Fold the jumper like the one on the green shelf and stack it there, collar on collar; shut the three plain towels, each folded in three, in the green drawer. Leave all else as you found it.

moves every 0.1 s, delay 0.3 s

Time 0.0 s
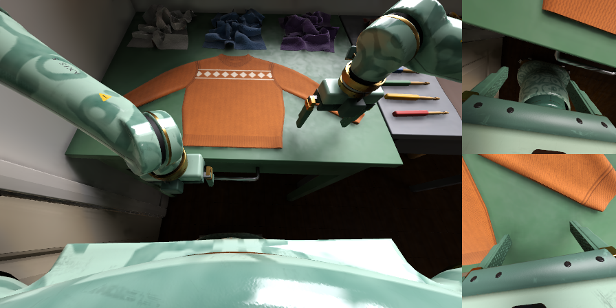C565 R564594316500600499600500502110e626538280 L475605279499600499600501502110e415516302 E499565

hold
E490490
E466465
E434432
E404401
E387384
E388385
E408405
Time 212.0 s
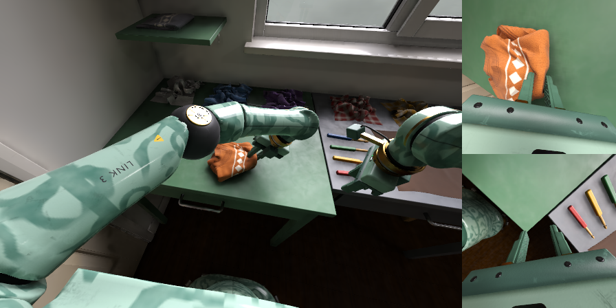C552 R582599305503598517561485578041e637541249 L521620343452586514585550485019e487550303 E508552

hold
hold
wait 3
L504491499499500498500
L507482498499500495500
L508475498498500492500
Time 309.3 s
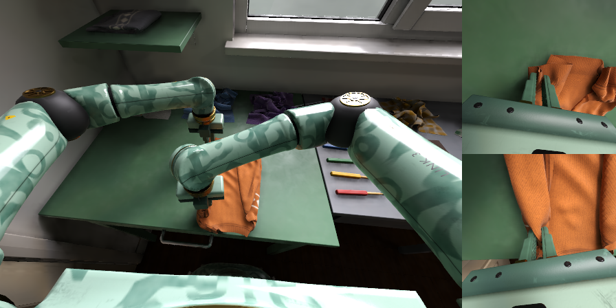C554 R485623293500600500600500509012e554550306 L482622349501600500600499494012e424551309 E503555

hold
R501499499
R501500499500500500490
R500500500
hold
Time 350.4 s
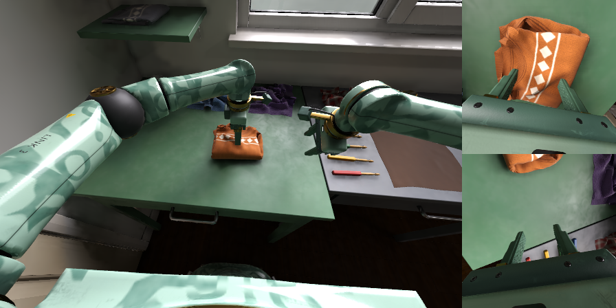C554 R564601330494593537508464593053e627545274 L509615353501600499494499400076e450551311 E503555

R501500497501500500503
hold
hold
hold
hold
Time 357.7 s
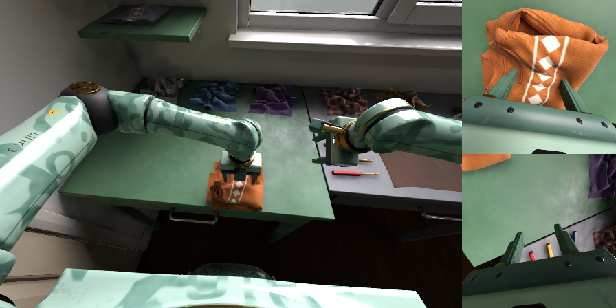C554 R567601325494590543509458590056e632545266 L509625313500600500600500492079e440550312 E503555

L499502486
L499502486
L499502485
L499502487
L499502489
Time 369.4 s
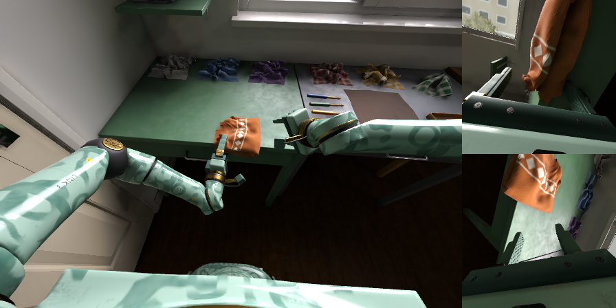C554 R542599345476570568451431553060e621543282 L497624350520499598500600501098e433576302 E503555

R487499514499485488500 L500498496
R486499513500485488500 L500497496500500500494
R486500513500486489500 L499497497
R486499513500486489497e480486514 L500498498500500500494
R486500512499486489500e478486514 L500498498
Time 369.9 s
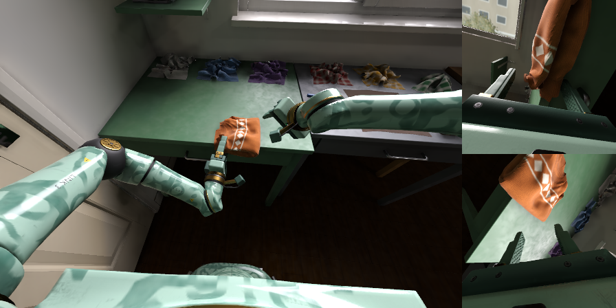C554 R536598353474575560425445536057e614536289 L497623348520500598500600500078e432576302 E503555

R486499512500485489500e478489513 L500498498500500500495
R486500512503485490500
R486500512505485492500 L500498500500500500495
R486501512506485493500 L500498501
R485501512507485493500 L500499501500500500495
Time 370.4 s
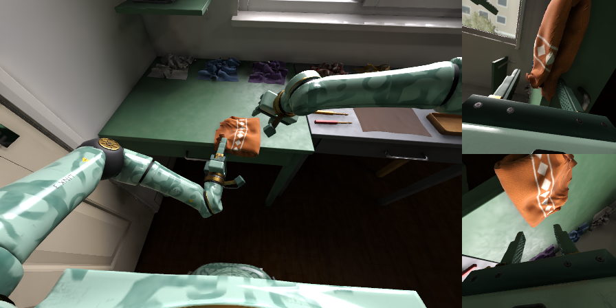C554 R529599360475581554408463513054e603530296 L497622347520500598500600500068e432575302 E503555

R484503511507485493500 L500499501
R483504511507485493500 L501499502500500500495
R482504511507484493500 L501499503
R482504510507484493500 L501499503500500500495
R482505510507485493500 L501498502
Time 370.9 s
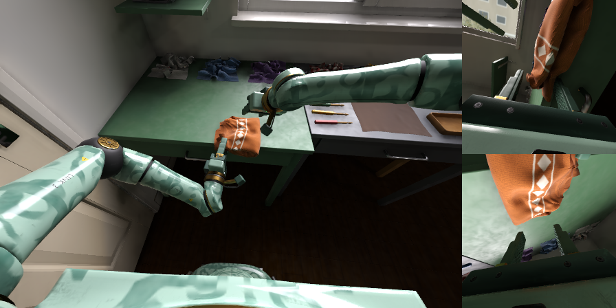C554 R521600367470578555404476483054e595530300 L497622348520500598500600500052e431575302 E503555

R482505509506486493500 L501499502
R485504507505488494500 L500499503
R489502505504491496500 L500499502
R494501502503495498500
L501499500500500500497
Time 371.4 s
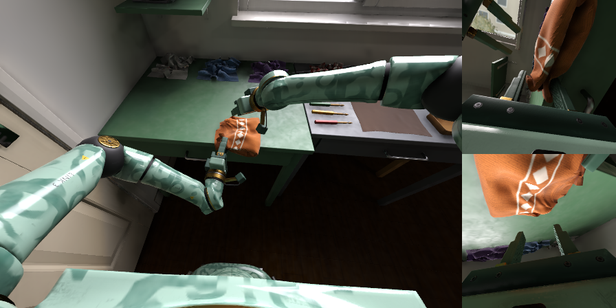C555 R511603372465576554411492455054e586533304 L497622350520500598500600500048e432574303 E503555

hold
hold
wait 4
R498500501500501500500 L500500499501500500497
R496502502500502499500 L500501499501500500504
R493504503501503499500 L499501499500500500506
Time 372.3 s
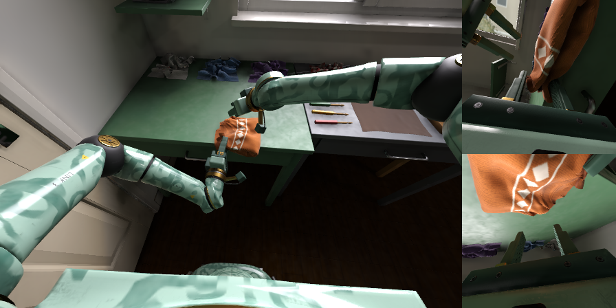C554 R509604373464575555414496449054e584534305 L497621350520500598500600500045e432574303 E503555

R491505503502503499500 L499501499500500500504
R490505504502504499500 L500502500
R490505504501504498497 L500502499500500500495
R491506504501504498500 L500502499
R492507503502504498500 L500502499500500500495
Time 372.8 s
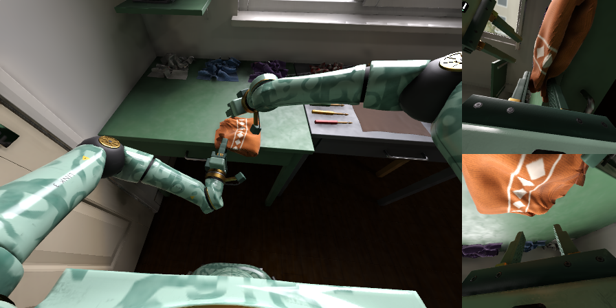C555 R506606375467575557412497452054e580535306 L497622350520500598500600500033e432575303 E503555

R492507503502504499500 L500503500
R492507504501504498500 L500503500500500499490e503499501
R492508504501504498500 L500503500
R492508503501504498497 L500502500500500500493
R493508503501505497500 L500504499
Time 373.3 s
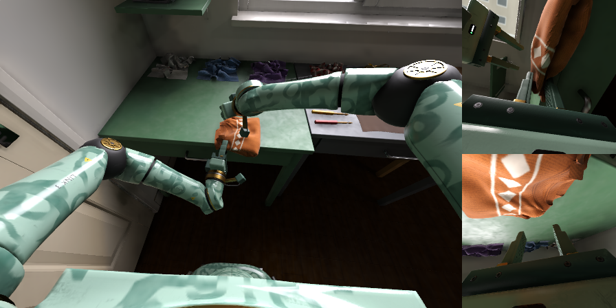C554 R501610377474575561409501459051e570540307 L497624350520500598500600500014e433575302 E503555

R494508503501505497500 L500503499500500500495
R495508502501504498500 L500503499500500500495
R497505502 L500502500500500500495
R498502500501501499500
hold
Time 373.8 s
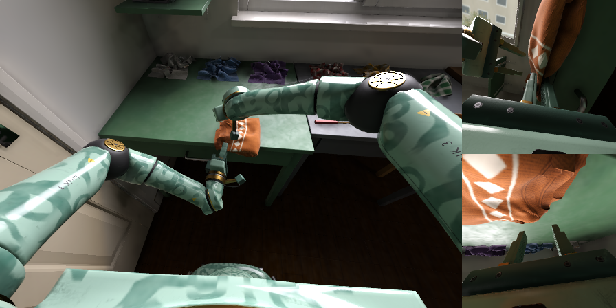C554 R497614379483575564406506467048e561544307 L497626350520500598500600500010e434576302 E503555

R500499499500500500500 L500500500500500500500
hold
hold
hold
R500500500
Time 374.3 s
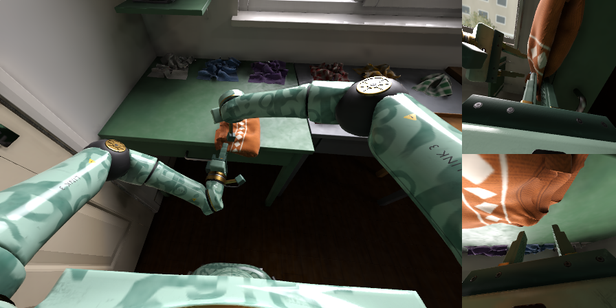C554 R497615380484574565405508468048e560544307 L497626350520500598500600500010e434576302 E503555

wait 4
R500501499
R500504499
R500507498
R500509497
R500509497 L499499500
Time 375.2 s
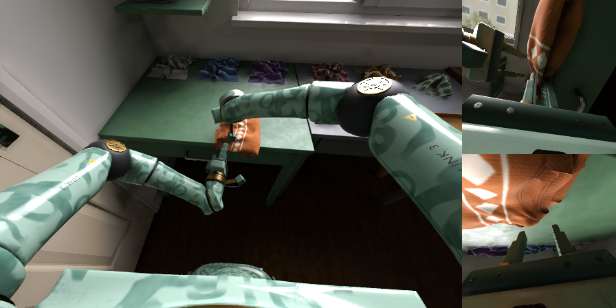C554 R497616380484574565405507468048e560544307 L497626350520500598500600500010e434576302 E503555

R500509497501500500500
R500508498
R500505498
R500502499
hold
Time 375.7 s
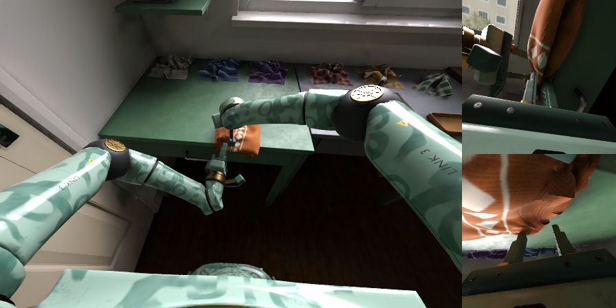C554 R497621378484574565405508468048e560547306 L497626350520500598500600500010e434576302 E503555

hold
R500500499
R500501499
R500502500
R500503500
R500503500
R500502499
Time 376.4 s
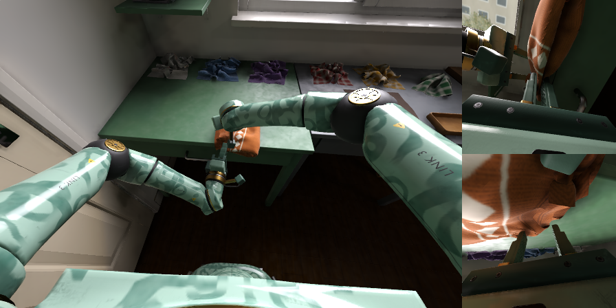C554 R497622378484574566405508468048e559549306 L497626350520500598500600500010e434576302 E503555

R500502499500500500497
R500502500500500500509
R500502500
hold
hold
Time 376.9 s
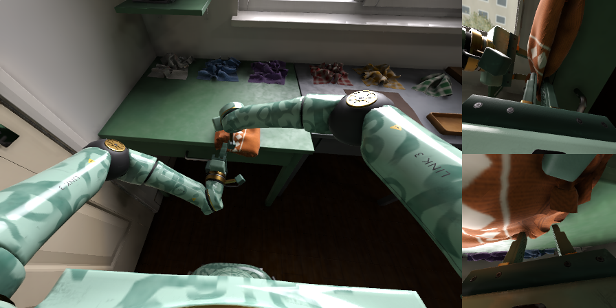C554 R497624378484574566405508468045e559550306 L497626350520500598500600500010e434576302 E503555

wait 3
R500502500
R500502500500500500496
R501502500
R502502500499500499496
R502502500
R501502500500500500496
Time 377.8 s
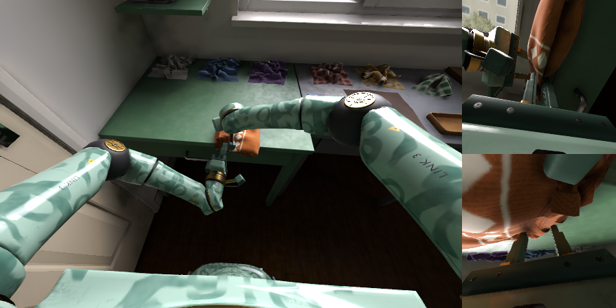C554 R497624378484573566405508468043e559550306 L497626350520500598500600500010e434576302 E503555

R502502500500500500500
R502502500500500499496
R502502500
R502502500500500500496
R503502501
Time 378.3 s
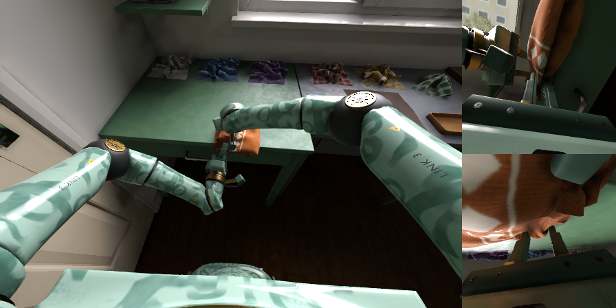C554 R498624379486574566406510468032e559550306 L497626350520500598500600500010e434576302 E503555

R502502500499500499496
R503502500
R502503501500500499496
R502502501
R502502500499500500496
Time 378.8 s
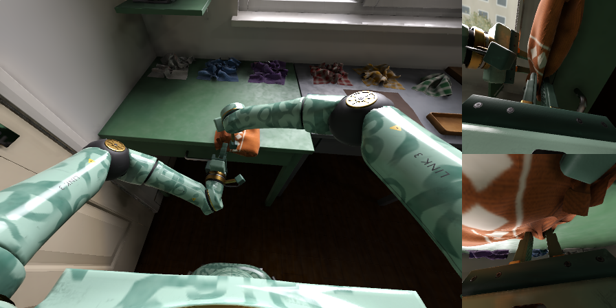C554 R499624379487574566406512468024e559550306 L497626350520500598500600500010e434576302 E503555

R503503501
R502503500500501500495
R503502500500501499500
R502503500499500499494
R502503500499500499494
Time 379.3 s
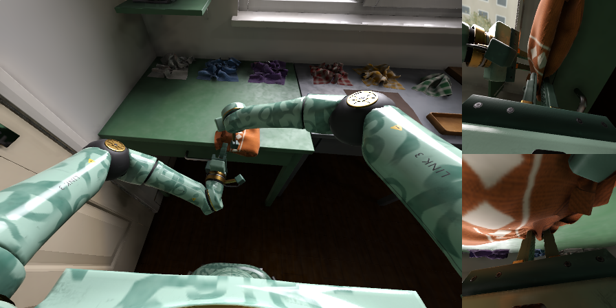C554 R500624379487573567406513468013e560550306 L497626351520500598500600500010e434576302 E503555

R501503500
R501502500500500500500
hold
hold
hold
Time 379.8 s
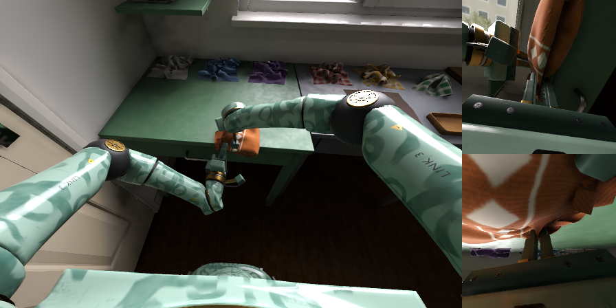C554 R500624380489573567406514469007e560550306 L497626351520500598500600500010e434576302 E503555

R500500500
R501499500
R501497500
R501494499
R500492499
R500492500500500500490
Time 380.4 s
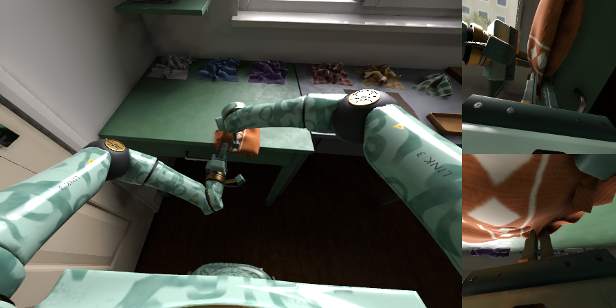C554 R501623379488573567406514469006e560549306 L497626350520500598500600500010e434576302 E503555

R500491500
R500491500
R500493500
R500496500
R500497500
